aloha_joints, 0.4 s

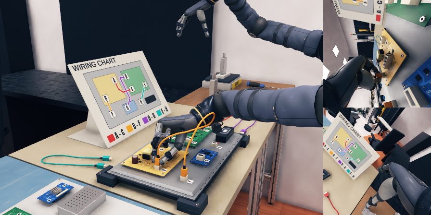R joints 102 32 -63 86 -112 101 -134, 605 -165 340, 0 0 -100, 100 0 0, 96, tips 15 -12 123, 21 106 124, 4 106 125, -13 107 122, -28 104 102. L joints 84 67 -101 113 16 -74 40, 578 421 69, 22 73 -65, -97 21 -10, 1, tips 12 -36 123, 16 -57 125, 7 -45 63, -10 -43 56, -22 -42 51. Torso joints 637. Camera 383 1067 425, 26 -91 -31, -96 -28 0
[1.468, 1.165, -1.757, 1.979, 0.279, -1.290, 0.690, 0.01, 0.012, -0.036, 0.123, 0.016, -0.057, 0.125, 0.007, -0.045, 0.063, -0.010, -0.043, 0.056, -0.022, -0.042, 0.051, 1.777, 0.565, -1.094, 1.493, -1.962, 1.756, -2.340, 1.00, 0.015, -0.012, 0.123, 0.021, 0.106, 0.124, 0.004, 0.106, 0.125, -0.013, 0.107, 0.122, -0.028, 0.104, 0.102, 0.637]

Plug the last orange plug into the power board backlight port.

[1.462, 1.167, -1.758, 1.970, 0.281, -1.278, 0.688, 0.06, 0.012, -0.032, 0.123, 0.016, -0.062, 0.126, 0.007, -0.044, 0.063, -0.010, -0.043, 0.056, -0.021, -0.041, 0.052, 1.777, 0.566, -1.094, 1.494, -1.962, 1.756, -2.340, 1.00, 0.015, -0.012, 0.123, 0.021, 0.106, 0.124, 0.004, 0.106, 0.125, -0.013, 0.107, 0.122, -0.028, 0.104, 0.102, 0.637]
